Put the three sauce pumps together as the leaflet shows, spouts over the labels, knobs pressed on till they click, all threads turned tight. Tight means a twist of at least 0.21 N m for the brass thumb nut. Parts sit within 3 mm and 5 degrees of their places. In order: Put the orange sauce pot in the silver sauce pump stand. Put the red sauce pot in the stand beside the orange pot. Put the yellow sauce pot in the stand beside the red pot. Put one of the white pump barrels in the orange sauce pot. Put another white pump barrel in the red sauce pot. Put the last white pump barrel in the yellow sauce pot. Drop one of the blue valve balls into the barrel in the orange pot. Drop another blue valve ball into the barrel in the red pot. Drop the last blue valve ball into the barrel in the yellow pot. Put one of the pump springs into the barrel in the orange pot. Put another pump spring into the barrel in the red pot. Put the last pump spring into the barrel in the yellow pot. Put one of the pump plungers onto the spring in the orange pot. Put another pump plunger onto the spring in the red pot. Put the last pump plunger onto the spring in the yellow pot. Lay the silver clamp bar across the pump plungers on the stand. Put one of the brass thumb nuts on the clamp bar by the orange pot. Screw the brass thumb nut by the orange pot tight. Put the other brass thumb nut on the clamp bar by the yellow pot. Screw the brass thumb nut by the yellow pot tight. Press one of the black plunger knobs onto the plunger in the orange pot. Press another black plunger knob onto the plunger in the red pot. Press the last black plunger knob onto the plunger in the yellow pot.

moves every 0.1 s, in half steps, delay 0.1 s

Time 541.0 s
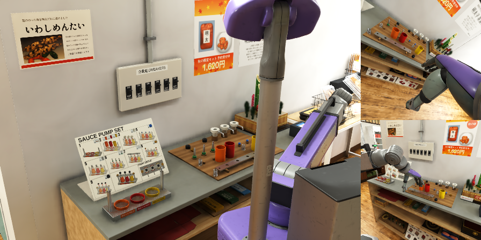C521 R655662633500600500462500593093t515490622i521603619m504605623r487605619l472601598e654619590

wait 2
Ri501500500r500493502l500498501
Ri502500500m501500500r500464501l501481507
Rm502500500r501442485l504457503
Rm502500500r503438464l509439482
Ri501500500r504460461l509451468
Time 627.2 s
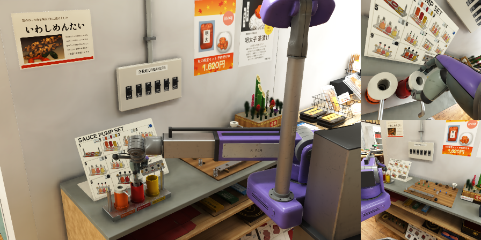C521 R453696595500600500493500600047t515515622i524577623m506577623r492528564l483531557e484646568

R504516498
R502514498
hold
R502498500
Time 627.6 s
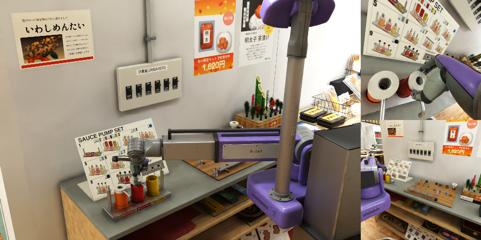C521 R453699594500600500495500600047t515515622i524577623m506577623r492528564l483531557e484648567

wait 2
R502500500
R502506500
R502510500
R502510500
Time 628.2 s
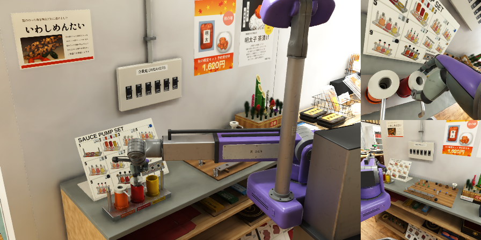C521 R453700594500600500495500600047t515515622i524577623m506577623r492528564l483531557e484649567

R502510502
R502508502
R500506502
R500504500
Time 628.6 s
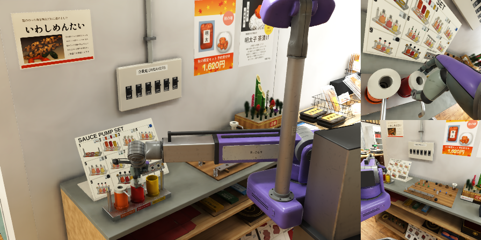C521 R453702594500600500494500600047t515515622i524577623m506577623r492528564l483531557e484651567

R502498500
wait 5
Rt502525494i499486498m500487497
R502500500t501510499i499495500m500495499r500500499
Rt500499500i500501500m500501500r499500500
R500498500r499500500
R500494500t500499500i500501500m500501500r500500499
R502488502r501500500
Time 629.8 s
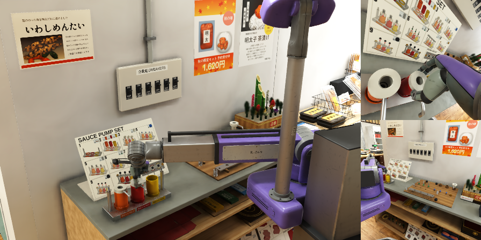C521 R453702594500600500495500600051t514513622i524579623m506579623r492528565l483531557e484651567

R502476502t500498500i500502500m500502500
R502468500t500495500i500506500m500506500r500500503l500500502
R502476500t500492499i500509499m500509499r499501506l500499506
Rt500494500i500508500m500508500l499500507
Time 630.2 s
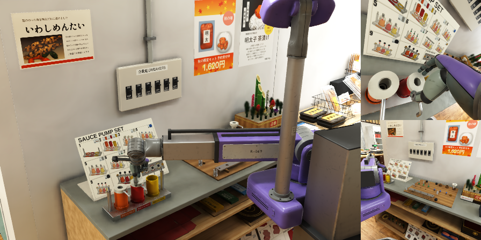C521 R453698594500600500495500600055t514511622i524581623m506582623r493528566l483531557e484648567

Rt500498500l499501509
Rr499502505l500501507
Rr499502505l500501506
R504486504t501499500i500501500r500501503
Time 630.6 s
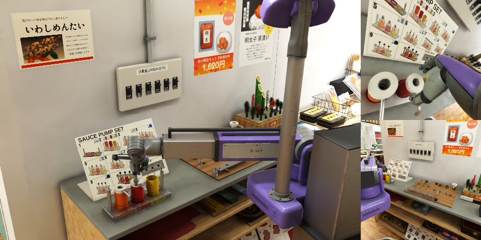C521 R453697594500600500495500600068t514506622i524589623m506589623r492530573l482531566e484647567

R509464511r500501503
R522446529500502500500l500501502
R539440554
R556444577500502500500
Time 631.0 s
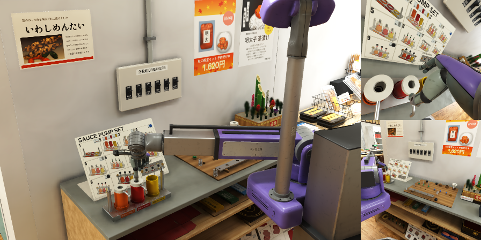C521 R454693595500600500495500600069t515505622i524590623m506590623r492531577l482532569e485642569

R565454590500502500500
R568464596
R570472600500502500500
R572478600
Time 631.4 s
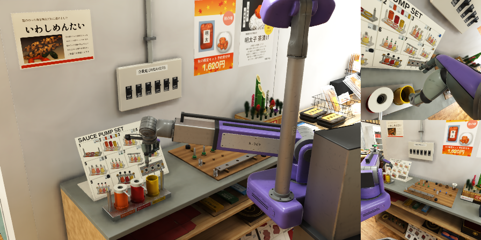C521 R466682613500600500496500600070t515505622i524590623m506590623r491532578l481532570e496634583

R570482600502502500500
R570486598502504500500
R572488602
R574492603
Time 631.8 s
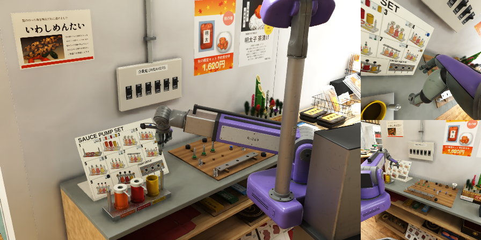C521 R480679633500600500497500600070t515505622i524590623m506590623r491532578l481532570e509632599

R574496603
R572500600502502500500
R570502598502504498500
R572502600
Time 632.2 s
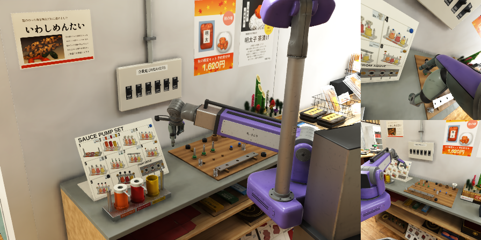C521 R494678653499600500498500600070t515505622i524590623m506590623r491532578l481532570e521631615

R574504603
R574504603500502500500
R572502600
R570500600502504500500
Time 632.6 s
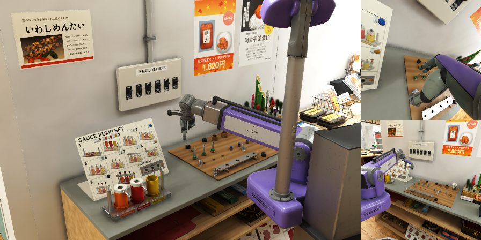C521 R508679673500600499500501600070t515505622i524590623m506590623r491532578l481532570e532632631

R570500600
R570498600
R574498601502502500500
R572496600
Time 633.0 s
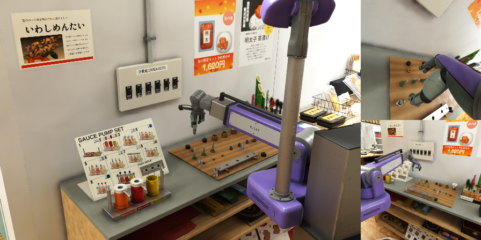C521 R521679693500600500501500600070t515505622i524590623m506590623r491532578l481532570e543632648

R572496600502502500500
R572496600
R572494600502504500500
R572494602
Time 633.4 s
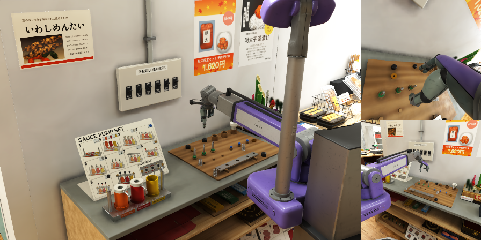C521 R533679710500600500502500600070t515505622i524590623m506590623r491532578l481532570e554632665

R572494602
R572496600500502500500
R572498598
R572500600502504500500
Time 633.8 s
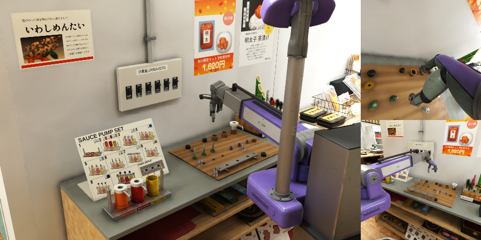C521 R547678730500600500504500600070t515505622i524590623m506590623r491532578l481532570e564631683

R572504600
R572508598
R572512600502502498500
R572516598
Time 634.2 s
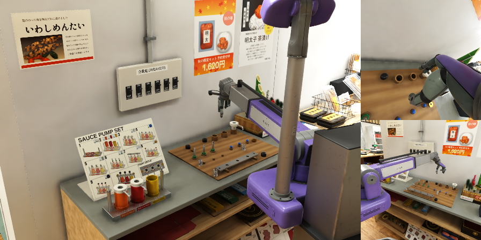C521 R561679750499600500505501600070t515505622i524590623m506590623r491532578l481532570e575632701

R570518598502502500500
R568524596502502500500
R567532594
R561546588500502500500
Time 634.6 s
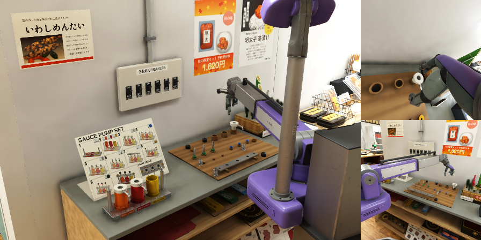C521 R577683772500600500507500600070t515505622i524590623m506590623r491532578l481532570e585635720

R554556573
R537562550502502500500
R519556525
R506540506
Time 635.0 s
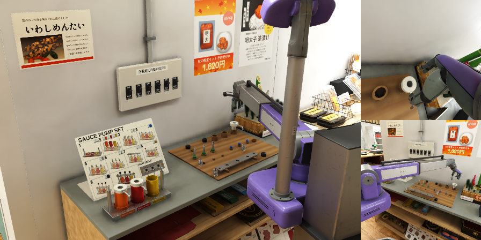C521 R587694787500600499507501600070t515505622i524590623m506590623r491532578l481532570e594644734

R500520498
hold
R500498498
hold
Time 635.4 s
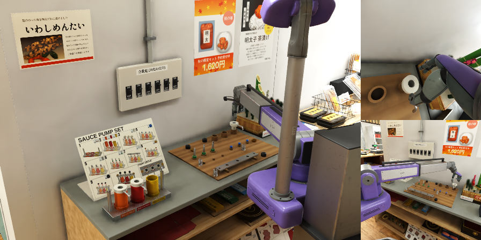C521 R588699788500600500508500600070t515505622i524590623m506590623r491532578l481532570e594649735

hold
hold
R500498498
R500498496
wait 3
R500512500
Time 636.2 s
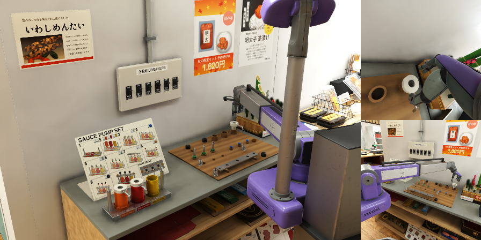C521 R588699788500600500508500600070t515505622i524590623m506590623r491532578l481532570e594649735

R500528500
R500540500
R500542500
R500538500
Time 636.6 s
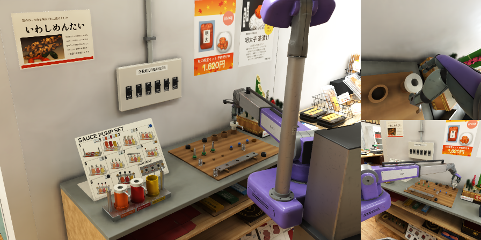C521 R588705788500600500508500600070t515505622i524590623m506590623r491532578l481532570e594653735

R500530500
R500516500
hold
hold
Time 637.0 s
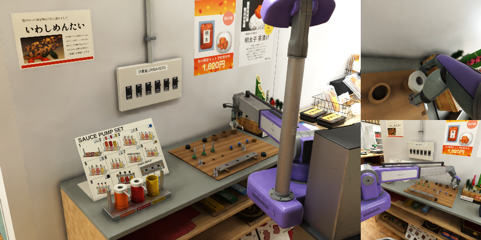C521 R588710788500600500508500600070t515505622i524590623m506590623r491532578l481532570e594659735

hold
Rt500504500i500498500m500497500
Rt500506500i500496500m500495500
Ri500495500
Ri500494500m500495500
Ri500494500m500495500
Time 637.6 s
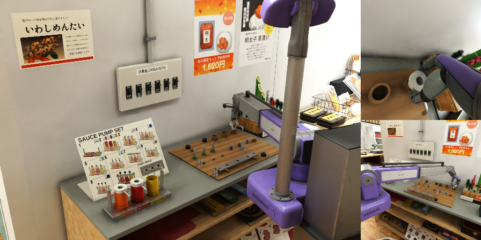C521 R587711788500600500508500600061t515509622i524586623m506585623r491532578l481532570e594659735

Rt500501500i500493500m500495500
Rt500502500i500494500m500495500
Rt500503500i500494500m500495500
Rt499504500i500495500m500495500
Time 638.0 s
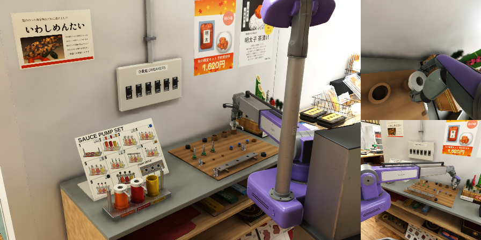C521 R587711788500600500508500600052t516512622i524578623m506579623r491532578l481532570e594659735

Rt500501499i500499500m500499499
Rt501513498i499495500m500495499r500499498l501500499
Rt502525495i499490499m500489497r500499496l502499496
Rt502532492i498484498m500484496
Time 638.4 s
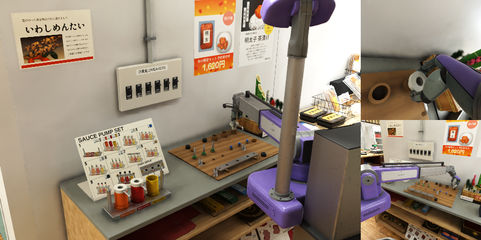C521 R587711788500600500508500600050t515512622i524577623m506578623r491532578l481532570e594659735

Rt502530492r500499496l502499496
Rt502531491i498482497m500482495r500499496l502499496
Rr500499496
Rr500499496l501499496
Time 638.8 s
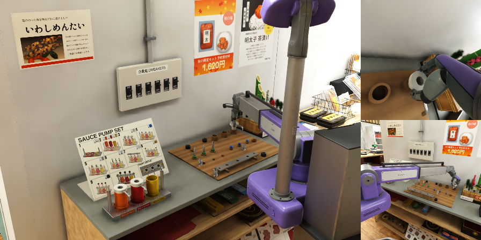C521 R587711788500600500508500600047t516515622i524577623m506578623r492530573l483531564e594659735

Rr500499496l501499496
hold
R502494498r500499496l500500498
R502476498
R500454498r500499496l500501499
